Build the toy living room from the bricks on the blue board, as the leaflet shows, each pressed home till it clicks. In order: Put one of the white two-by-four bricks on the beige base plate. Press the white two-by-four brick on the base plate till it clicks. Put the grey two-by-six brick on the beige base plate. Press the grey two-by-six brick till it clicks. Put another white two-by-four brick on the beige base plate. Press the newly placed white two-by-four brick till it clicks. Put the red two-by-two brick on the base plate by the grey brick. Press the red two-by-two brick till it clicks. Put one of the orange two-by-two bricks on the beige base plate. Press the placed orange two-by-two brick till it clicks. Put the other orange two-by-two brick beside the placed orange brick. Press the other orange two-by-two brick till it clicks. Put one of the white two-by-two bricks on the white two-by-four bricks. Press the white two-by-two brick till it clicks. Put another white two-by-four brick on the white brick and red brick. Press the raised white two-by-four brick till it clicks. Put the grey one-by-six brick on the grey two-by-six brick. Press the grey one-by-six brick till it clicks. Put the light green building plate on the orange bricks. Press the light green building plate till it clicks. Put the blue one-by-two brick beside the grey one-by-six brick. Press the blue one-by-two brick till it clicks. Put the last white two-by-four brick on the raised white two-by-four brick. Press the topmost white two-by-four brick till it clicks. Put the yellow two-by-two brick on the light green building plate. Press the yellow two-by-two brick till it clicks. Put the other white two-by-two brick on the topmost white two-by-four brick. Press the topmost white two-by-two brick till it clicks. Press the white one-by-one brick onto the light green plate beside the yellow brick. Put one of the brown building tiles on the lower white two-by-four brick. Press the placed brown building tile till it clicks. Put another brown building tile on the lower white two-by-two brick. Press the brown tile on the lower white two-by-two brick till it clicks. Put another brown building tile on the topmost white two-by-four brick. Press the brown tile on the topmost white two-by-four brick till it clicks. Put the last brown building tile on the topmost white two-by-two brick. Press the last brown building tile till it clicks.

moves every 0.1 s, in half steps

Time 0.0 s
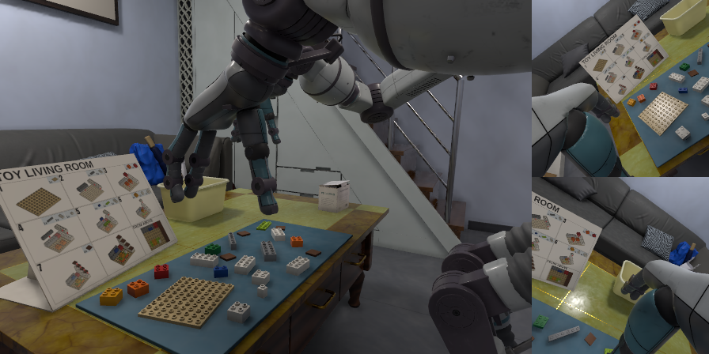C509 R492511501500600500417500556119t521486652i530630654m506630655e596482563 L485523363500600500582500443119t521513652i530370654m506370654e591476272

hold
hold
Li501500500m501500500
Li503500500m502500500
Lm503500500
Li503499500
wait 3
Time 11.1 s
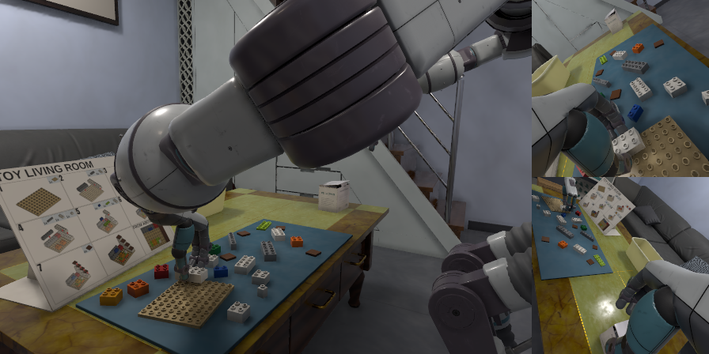C509 R594522584500600500402500481050t522523653i530593655m506593654e720423569 L459580429500600503468503405028t522466653i533418654m509418654e509490319

L500508500
L500506500
L500508500
L503506500
L504504499
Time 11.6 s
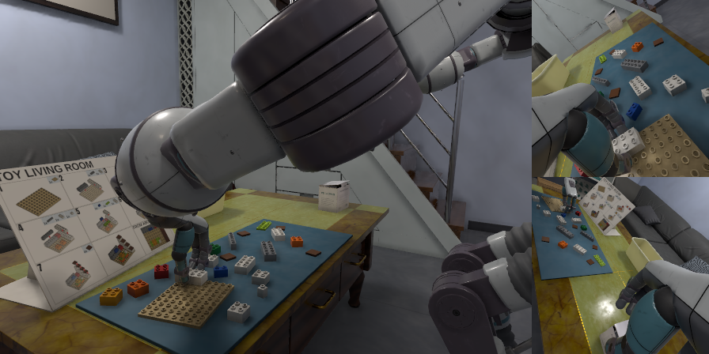C509 R594522584500600500402500481050t522523653i530593655m506593654e720423569 L459581429500600503468503405027t522466653i533418654m509418654e510491320

L504504502
L501504504
L497506502
L494506499
L499504496
L502504493t500494499i500502500
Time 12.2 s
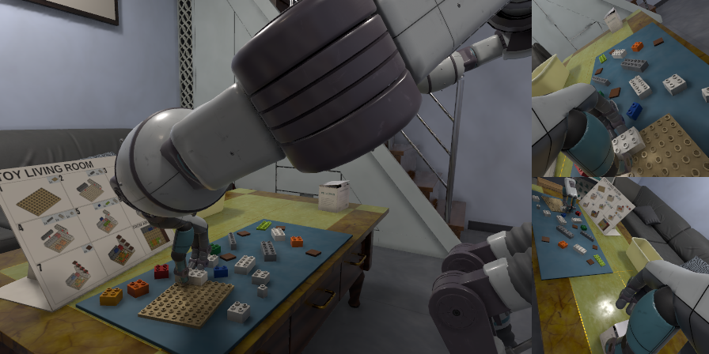C509 R594522584500600500402500481050t522523653i530593655m506593654e720423569 L458581429500600503468503405027t522466653i533418654m509418654e510491320

L503504498t500498500i500501500m500501500
L501504502t500501500i500501500m500501500
Lt500501500i500500499m500500499
L501500502t500501500i500499500m500499500
L504484499499498498500t500501500i500499500
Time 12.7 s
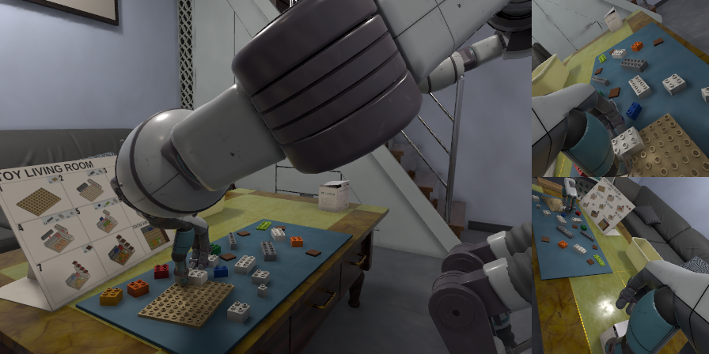C509 R594522584500600500402500481050t522523653i530593655m506593654e720423569 L459581429500600503468503405030t522467653i533417654m509417654e510491320

L508470497499496498500t500499500i500499500
L505470496t500495499i500501500m500502499e493476485
L503480498t500492499i500503500m500504499
Lt500492499
Lt500503501i500501501m500499501
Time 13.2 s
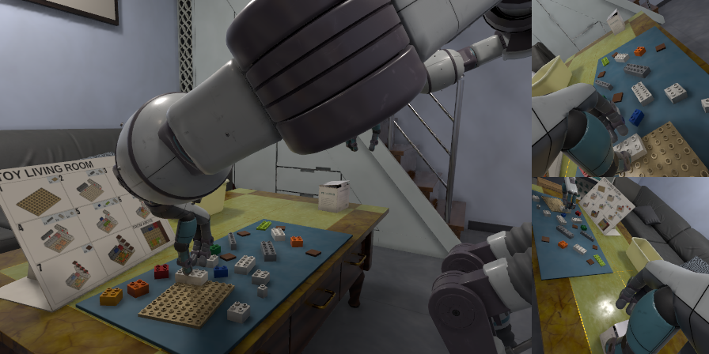C509 R594522584500600500402500481050t522523653i530593655m506593654e720423569 L460576429501600502470502405022t522461652i533418654m509420654e509487317

Li500499500
Lt500502501i500502500m500502501
Lt500497500i500506500m500505500
Lt500495500i500504500
Lt500496500i500505500m500505500
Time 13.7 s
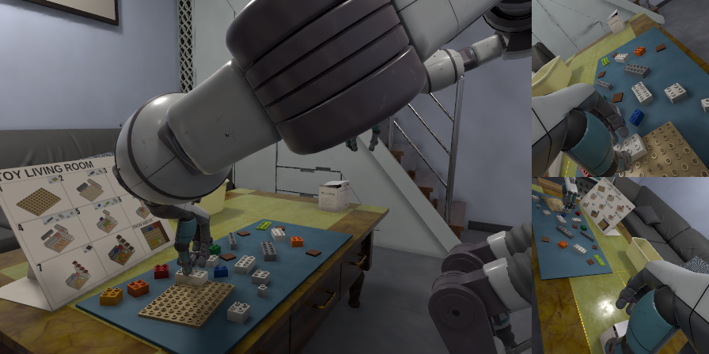C509 R594522584500600500402500481050t522523653i530593655m506593654e720423569 L460576429501600502470502405019t522462653i533422655m509422654e509487317

L500498500t500501500i500501500m500501500
Lt500497499i500503499m500502499
Lt499500500i500501500m500501500
hold
Lt500498500i500501500m500502500
Lt501493498i500504499m500504498
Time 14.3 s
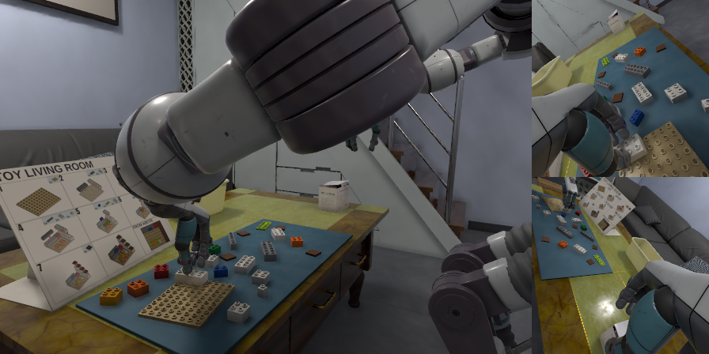C509 R594522584500600500402500481050t522523653i530593655m506593654e720423569 L460576429501600502470502405015t521460653i533425655m509426654e509487317

L500502500t500498500i500501500m499500500
Lt500499500m500501500
L500504500t500498500i500501500m500501500
L500506500t500502500i500499500m500499500
L500510500
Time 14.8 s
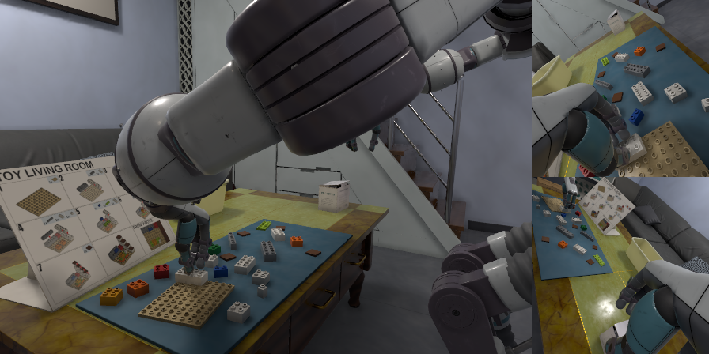C509 R594522584500600500402500481050t522523653i530593655m506593654e720423569 L460576429501600502470502405008t522456652i533427654m509428653e509487318

L499512498t499503501m500497501
L499516498m500497502
L500520497m501496502
L503524498m500497502
L502528496t500499500m500496503
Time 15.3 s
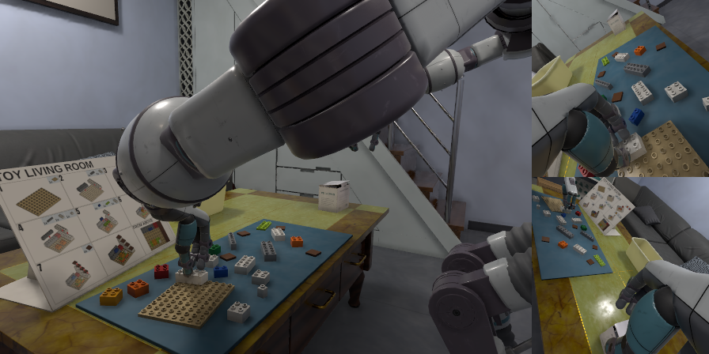C509 R594522584500600500402500481050t522523653i530593655m506593654e720423569 L460577429500600503470503405013t521459653i533426654m509427652e509488318

L502530496m500497504
L502534493m500497503
L502540493t501495499i500501500m500496502
L502544493t501493498i500502499m500497502
L504544495
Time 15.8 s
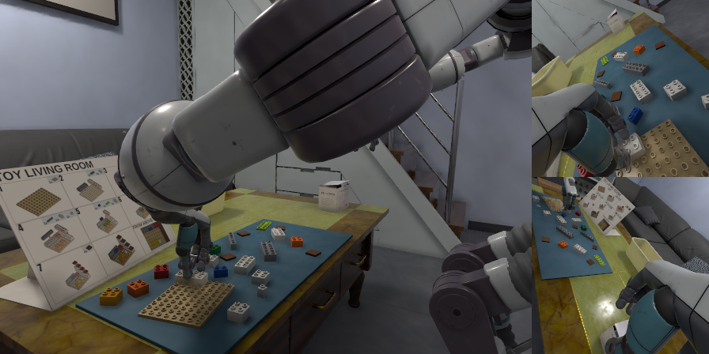C509 R595522584500600500402500481050t522523653i530593655m506593654e720423569 L460578429500600504470503405013t520461654i533426654m509429649e510489318

hold
hold
L501520494
L499502496
L499490498
L501482502
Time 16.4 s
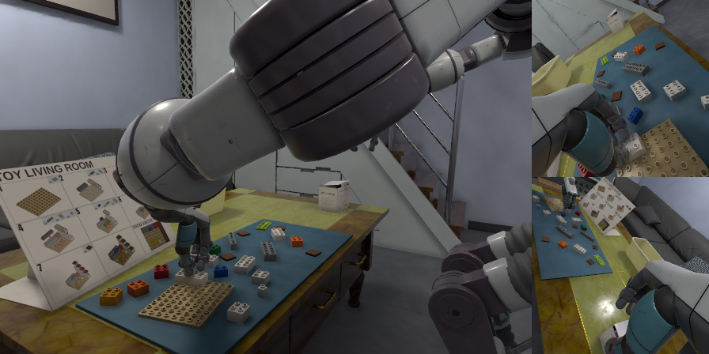C509 R594522584500600500402500481050t522523653i530593655m506593654e720423569 L460577428500600503470503405007t521455652i533427654m509427652e509488317

L505476506499498498500t501499500
L510474510t500507501i500497501m500499501
L514478515500496500500t500507502m500499501
L510488513i500497501
hold
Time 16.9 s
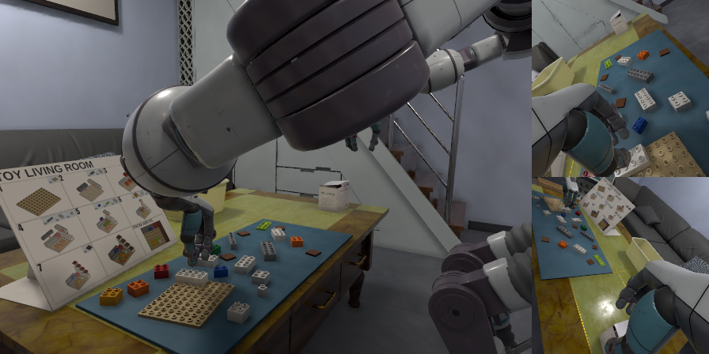C509 R594522584500600500402500481050t522523653i530593655m506593654e720423569 L462572431501600502472502404015t522460653i533425654m509424654e509486317

L500500500
hold
L501500502
L505496504500498500500
L510494507t500502500i500498500m500498500
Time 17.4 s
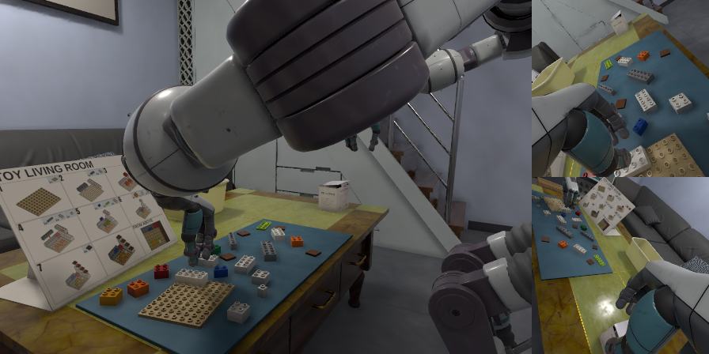C509 R594522584500600500402500481050t522523653i530593655m506593654e720423569 L462572432501600502472502404016t521460654i533424654m509424654e509486316

L514492512500496500500t500505500i500494500m500495500
L520492523500494500500t500508500i500491500m500491500
L528490534500490500500t500511500i500489500m500489500
L536490541500490500500t500511500i500489500m500489500
L541490544500488500500t500512500i500489500m500489500
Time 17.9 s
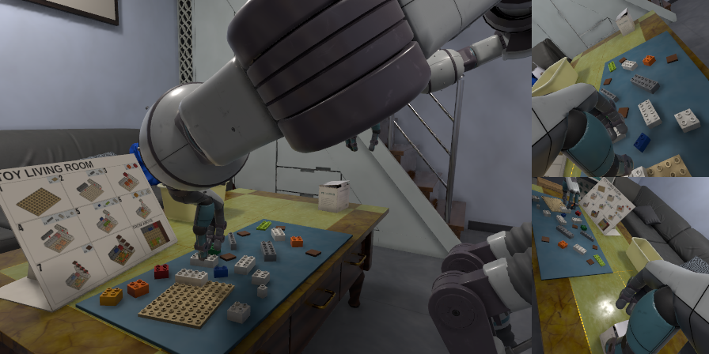C509 R594522584500600500402500481050t522523653i530593655m506593654e720423569 L468570438501600502479502402039t521471654i533412654m509412654e509487317

L541492544500488500500t500512500i500489500m500489500
L542496546500488500500t500512500i500489500m500489500
L542498546500488500500t500512500i500489500m500489500
L544498547501488502500t500512500i500489500m500489500
L542498546501488502500t500512500i500489500m500488500
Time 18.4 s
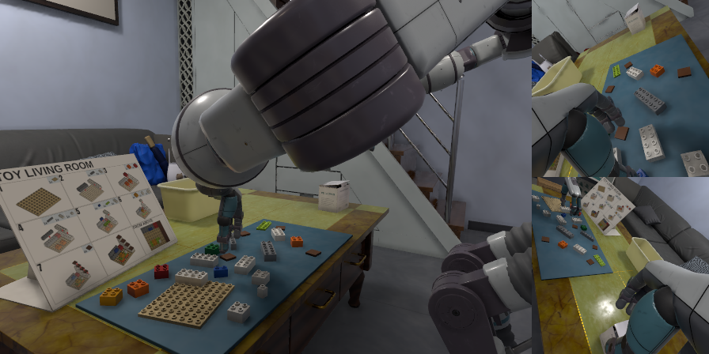C509 R594522584500600500402500481050t522523653i530593655m506593654e720423569 L479568450500600502489502401073t521489654i533395655m509395654e510491320

L542500546500488500500t500511500i500489500m500488500
L541500547500488500500t500511500i500488500m500488500e503524523
L541502547500488500500t500511500i500488500m500489500
L542502546500488500500t500509500m500492500
L541504544500488500500
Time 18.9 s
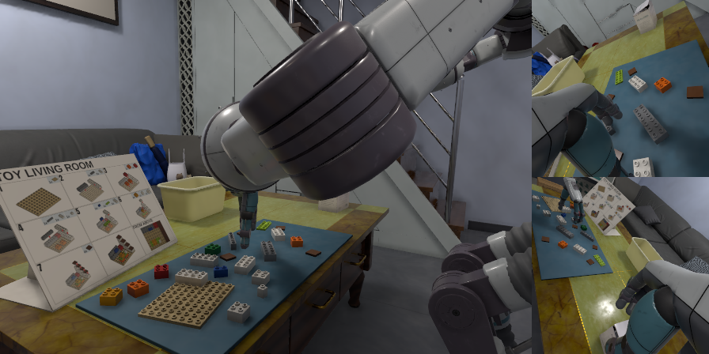C509 R594522584500600500402500481050t522523653i530593655m506593654e720423569 L489569461500600501500501400109t521507654i534377655m509378655e511498326

L537504542501488502500
L530504533501492502500
L524504525500494500500
L517506519500494500500
L517508519
